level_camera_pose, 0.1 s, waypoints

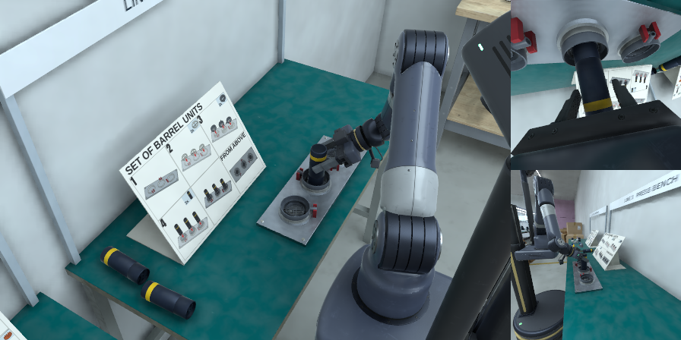R 161 961 1045, -82 57 2, -2 1 -100, 60. Base. Camera 1069, -1 69 72, 100 1 0
R540740511418557502498501400060 B500500500

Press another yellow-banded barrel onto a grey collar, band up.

R540740511419558502498501400062 B500501500
